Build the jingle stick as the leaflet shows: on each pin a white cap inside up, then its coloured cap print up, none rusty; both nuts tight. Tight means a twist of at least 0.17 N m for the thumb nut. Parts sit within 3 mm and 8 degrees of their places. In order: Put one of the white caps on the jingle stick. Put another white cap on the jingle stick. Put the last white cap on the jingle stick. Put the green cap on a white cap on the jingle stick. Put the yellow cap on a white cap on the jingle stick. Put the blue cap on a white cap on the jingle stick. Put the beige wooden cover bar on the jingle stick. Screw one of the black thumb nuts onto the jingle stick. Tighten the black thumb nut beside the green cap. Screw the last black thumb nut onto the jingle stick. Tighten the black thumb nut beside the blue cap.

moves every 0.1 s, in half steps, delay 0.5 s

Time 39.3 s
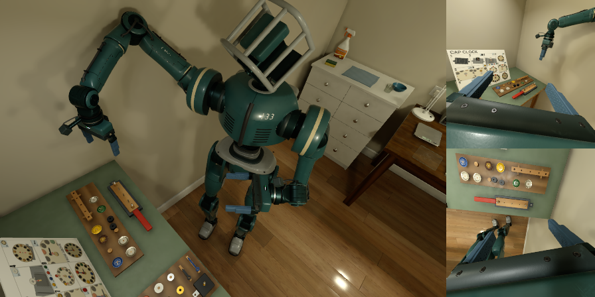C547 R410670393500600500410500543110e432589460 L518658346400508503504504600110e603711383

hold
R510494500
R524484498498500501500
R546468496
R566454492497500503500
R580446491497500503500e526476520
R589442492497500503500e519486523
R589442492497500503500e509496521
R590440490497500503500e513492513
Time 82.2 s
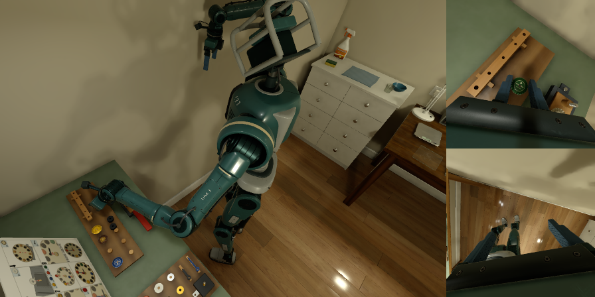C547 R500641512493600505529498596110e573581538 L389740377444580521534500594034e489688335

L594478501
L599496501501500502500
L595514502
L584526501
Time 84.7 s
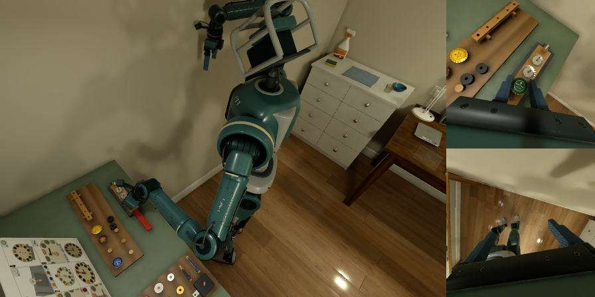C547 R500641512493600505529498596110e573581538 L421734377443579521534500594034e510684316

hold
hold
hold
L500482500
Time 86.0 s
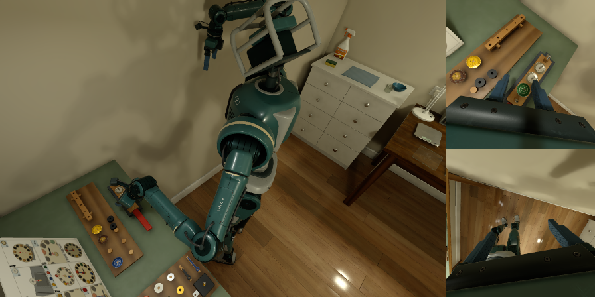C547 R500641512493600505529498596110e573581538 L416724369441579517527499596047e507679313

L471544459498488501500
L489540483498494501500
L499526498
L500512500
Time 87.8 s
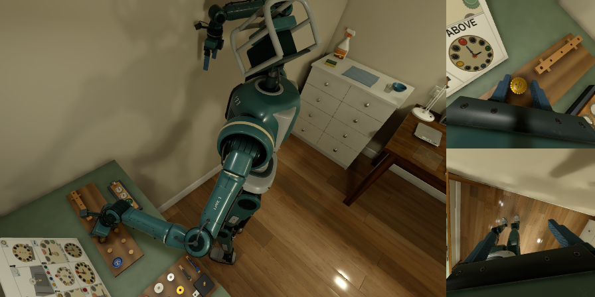C547 R500641512493600505529498596110e573581538 L399737345439579504507500600043e503682319

L500500500500500500488
hold
hold
L500500500
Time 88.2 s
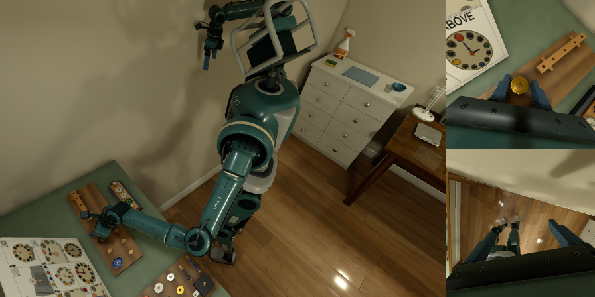C547 R500641512493600505529498596110e573581538 L399739345439579504507500600043e503683319

hold
L500500500500500500497
L500500500500500500497
L500500500500500500497
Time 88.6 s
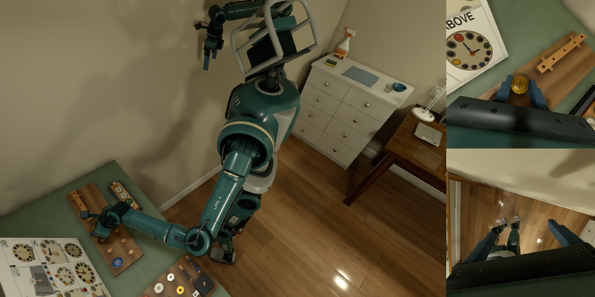C547 R500641512493600505529498596110e573581538 L399739345439579504507500600034e503683319

L500500500500500500497
L500500500500500500497
L500500500500500500497
L500500500500500500497
L500500500500500500497
L500500500500500500497
L500492500500500500497
L500478500500500500497
L501456504500502500497
L506436511500506500500
L514434530500510500500
L525452559500514500500
L533470581500516500500
L537488589500518500500
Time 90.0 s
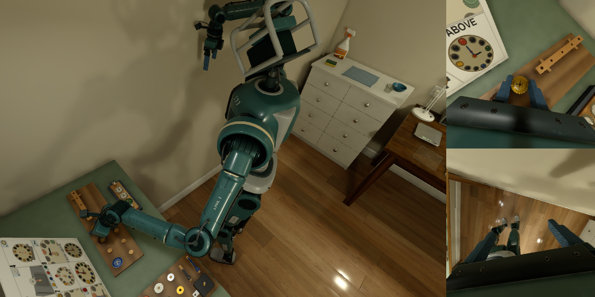C547 R500641512493600505529498596110e573581538 L399734346439579505507500600034e502681317

L538498593502518499500
L538502593502516499500
L535508587500516500500
L532520577500516500500
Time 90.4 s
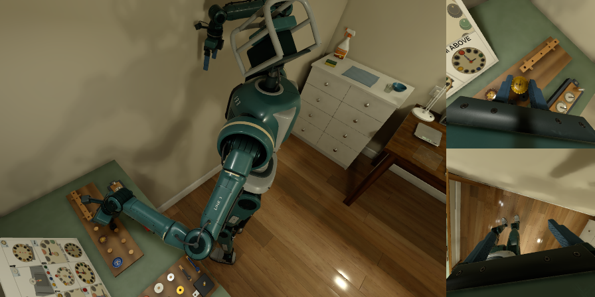C547 R500641512493600505529498596110e573581538 L403723357440579510516500599034e503678315

L524530558500512500500
L511534530
L504530507502502499500
L501516502502502499497
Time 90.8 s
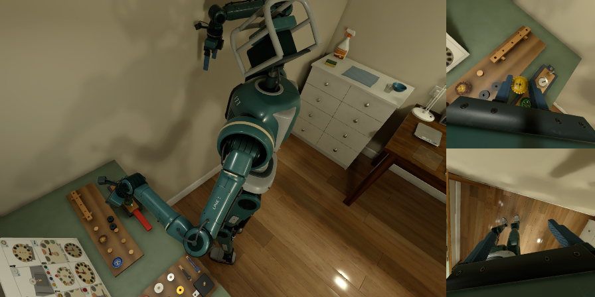C547 R500641512493600505529498596110e573581538 L411724376442579518528500596034e502683319

L500504500500500500497
L500500500500500500497
L500500500500500500500
hold
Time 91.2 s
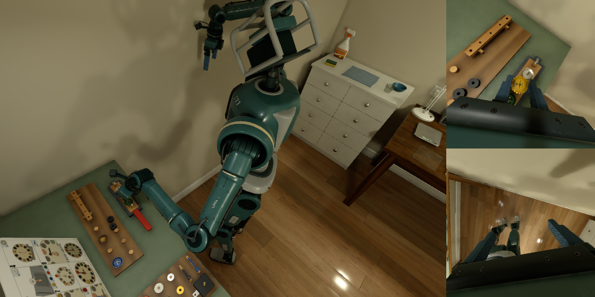C547 R500641512493600505529498596110e573581538 L414730384443579521534500594034e502687323

hold
hold
L500504500
L501510502
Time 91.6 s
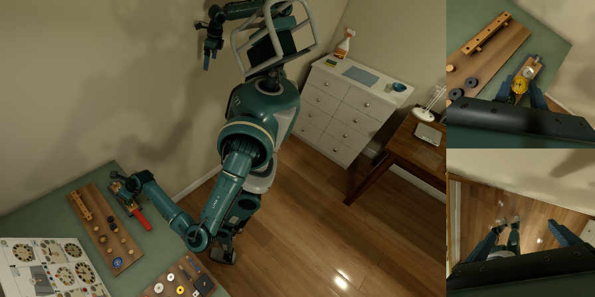C547 R500641512493600505529498596110e573581538 L414731384443580521534499594034e503687323

L501512502500500500497
L500508500
L500508500
L500510500500500500497
L500512500500500500497
L500512500500500500497
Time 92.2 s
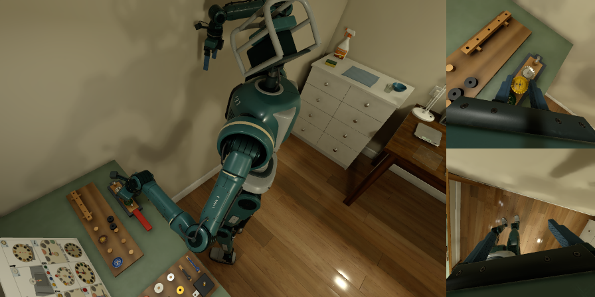C547 R500641512493600505529498596110e573581538 L414732384443580521534499594034e503688323

L500512500500500500497
L500512500500500500497
L500510500500500500507
L500506500
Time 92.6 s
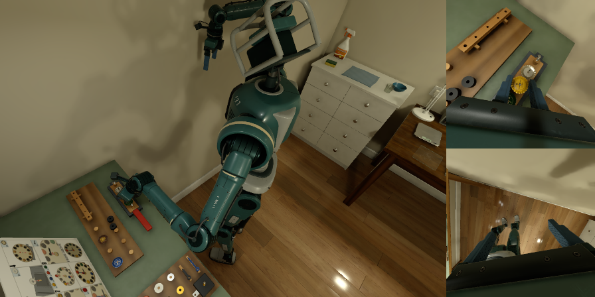C547 R500641512493600505529498596110e573581538 L414734384443579521534499594034e503688324

hold
hold
hold
hold
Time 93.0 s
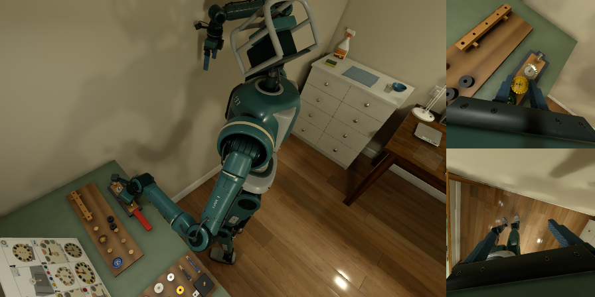C547 R500641512493600505529498596110e573581538 L414736384443579521534499594034e504689324

L500484500
L500464497
L503444482500498500500
L508436465500494500506
L514454435499488498500
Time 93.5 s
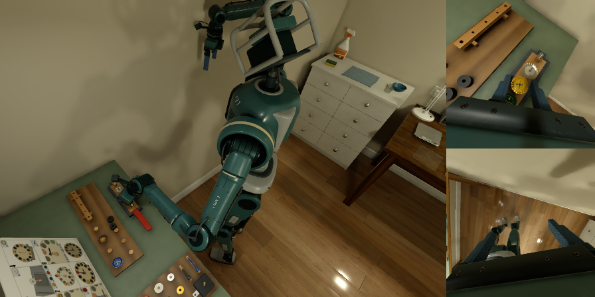C547 R500641512493600505529498596110e573581538 L414737384443579521534499594041e504689325

L517480411499484498500
L518496399500482497500
L518502399500482497500
L519504397499482498500
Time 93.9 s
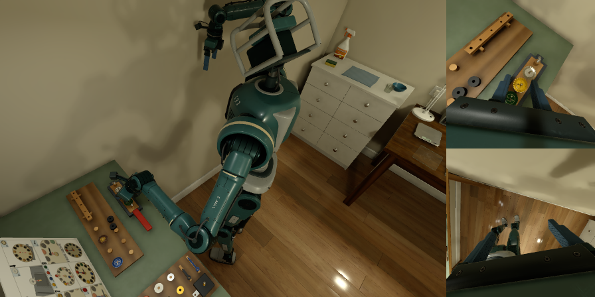C547 R500641512493600505529498596110e573581538 L415727380443579520532499595046e504685320

L519506397499482498500
L519504397499480498500
L517504398500480497500
L517506398499482498500
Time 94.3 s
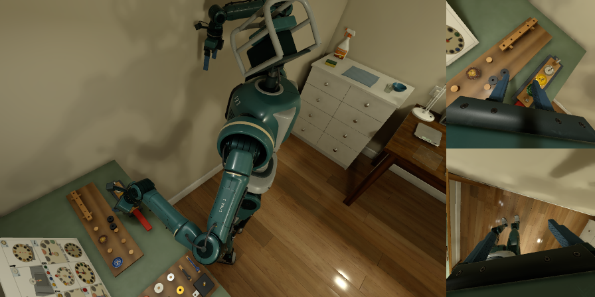C547 R500641512493600505529498596110e573581538 L419724360442580512520499598047e511673308

L519510397499482498500e545490492
L518522408499482498500e536498496
L513534422499484498500
L508542452
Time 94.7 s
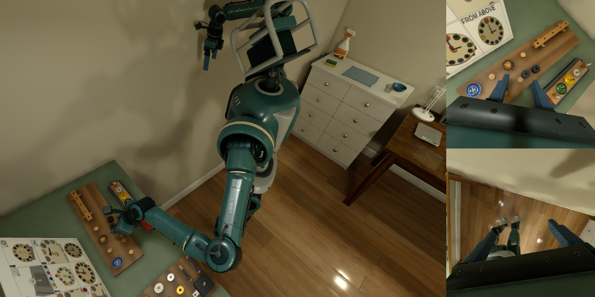C547 R500641512493600504529498596110e573581538 L423725341441581505508499600047e518665303

L503538482500496500500
L500524497
L500510500
hold
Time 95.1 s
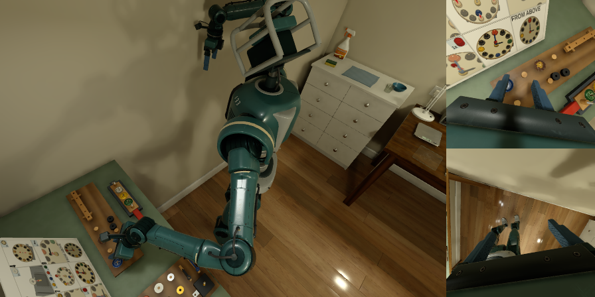C547 R500641512493600505529498596110e573581538 L427729318442582497493499600047e528663301

hold
hold
L500508497500500500496
L500516497
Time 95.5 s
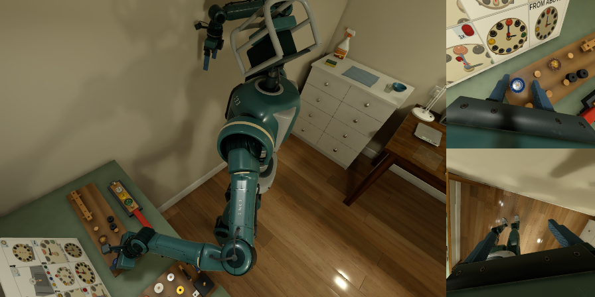C547 R500641512493600505529498596110e573581538 L427735316442582496492499600047e528665302

L500520497
L500520497
L500514500
L500508500
hold
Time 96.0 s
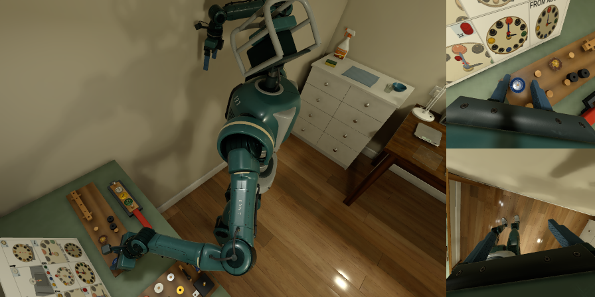C547 R500641512493600505529498596110e573581538 L427736316442582496492499600043e528666302

hold
L500500500500500500488
hold
hold
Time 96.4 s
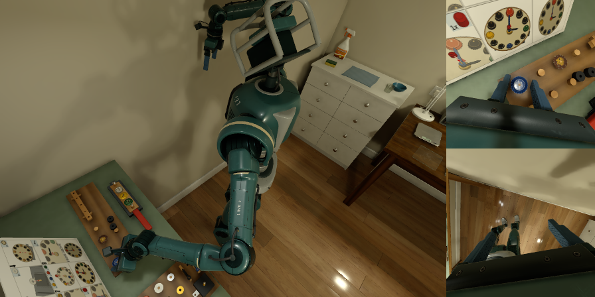C547 R500641512493600505529498596110e573581538 L427739315442582496492499600043e528667303

hold
hold
L500500500500500500495
hold
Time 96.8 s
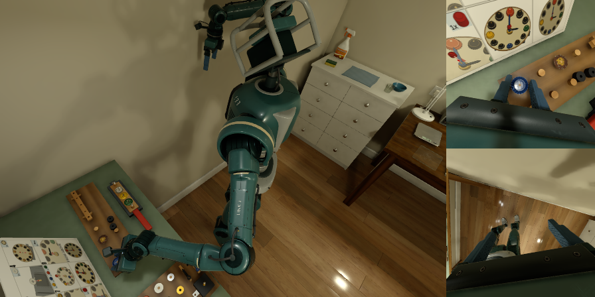C547 R500641512493600505529498596110e573581538 L427739315442582496492499600035e528667303

hold
L500484500
L500464503
L499440511500502500500e503470487
L495428525500504500500e497466487
L486442553500510500500
L478464580500514500500
L476484597500516500500
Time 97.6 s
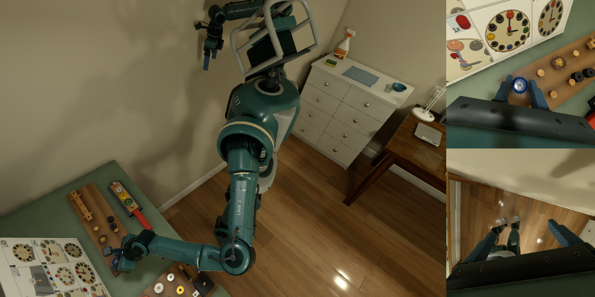C547 R500641512493600505529498596110e573581538 L427736315442581496492499600035e528666302

L473496600500516500500
L475500598500516500500
L475498598500516500500
L474500601500518500500
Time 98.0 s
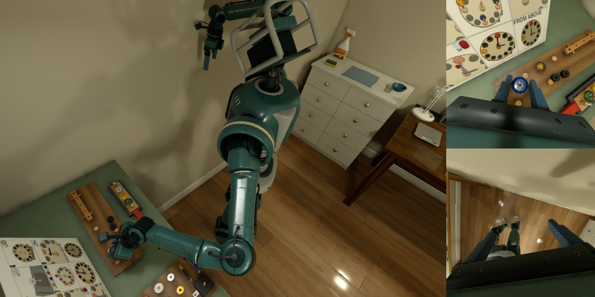C547 R500641512493600505529498596110e573581538 L425724326442581499498499600035e525661300

L473500600501518502500
L473498600501518502500
L473498602500516500500
L472498601500516500500
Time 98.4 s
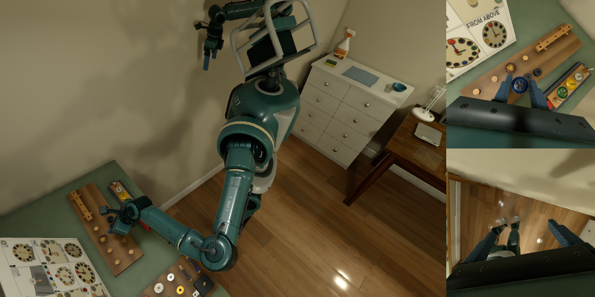C547 R500641512493600505529497596110e573581538 L419723347442582505510500600035e512663303

L473502600501516502500
L475512593501516502500
L479524579500512500500
L487534550502508499500
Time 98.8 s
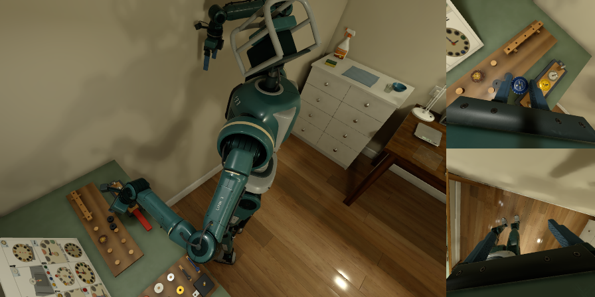C547 R500641512493600505529497596110e573581538 L413723369444582513522500597035e503677314

L495534519
L500524503
hold
L500502500
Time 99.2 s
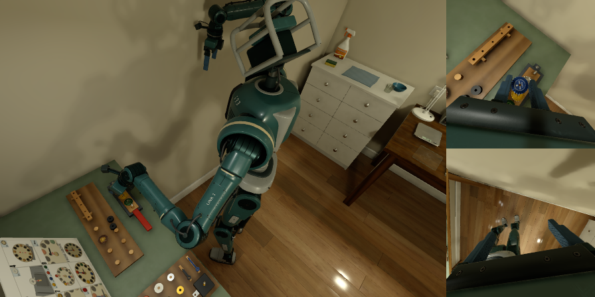C547 R500641512493600505529497596110e573581538 L408726389445582519533500594035e494686328

hold
hold
hold
L500502500
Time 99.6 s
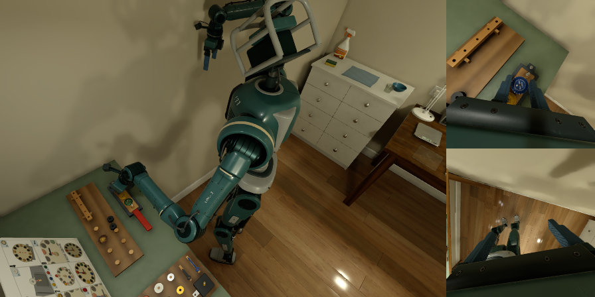C547 R500641512493600505529498596110e573581538 L407731391446582520534499594035e494688330

L501506502
L501510502
L501510502
L500508500
L500510500
L500512500
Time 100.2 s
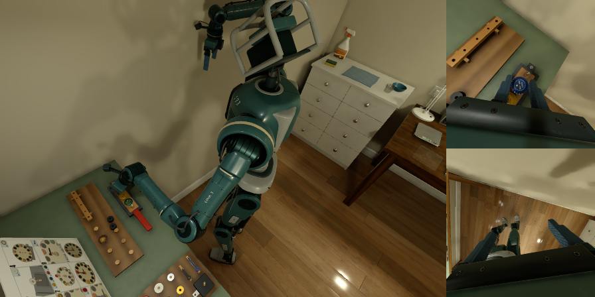C547 R500641512493600505529498596110e573581538 L407732391446582520534499594035e494688331

L500512500
L500510500
L500512500
L500512500500500500510
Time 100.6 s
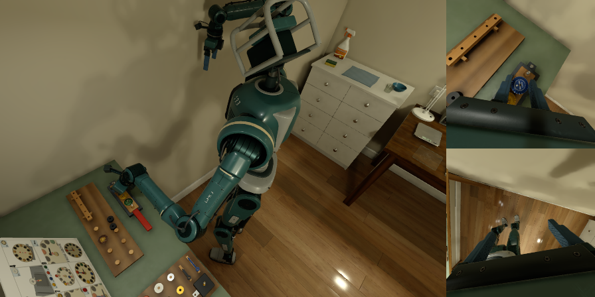C547 R500641512493600505529498596110e573581538 L407734391446582520534499594035e494689331

L500508500500500500506
hold
hold
hold
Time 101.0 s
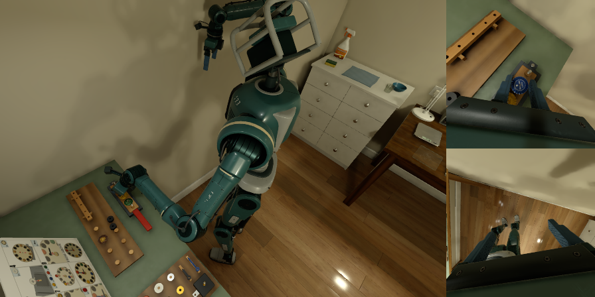C547 R500641512493600505529498596110e573581538 L407736392446582520534499594035e495690332

hold
L500480500
L497460497500500500492
L481442487498510501500
L463438476500520503500
L437454458501528502500
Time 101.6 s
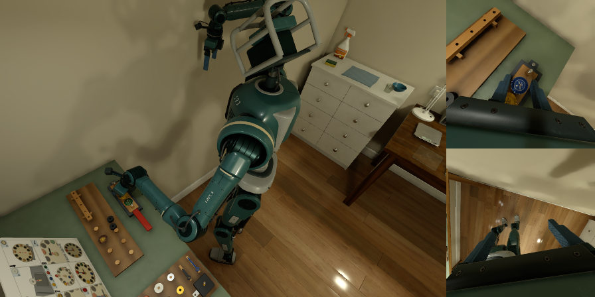C547 R500641512493600505529498596110e573581538 L407737392446582520534499594041e495690332

L420480447501532502500
L411496441503532503500
L411504441503532503500
L421516448501530504500
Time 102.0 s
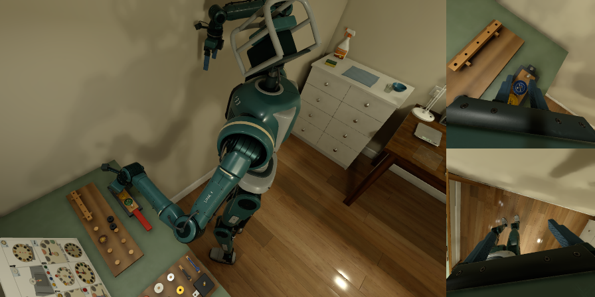C547 R500641512493600505529498596110e573581538 L403726389446581524541500591033e491685329

L431528453501526504500
L453538468500520503500
L480542488
L496534498500504500500
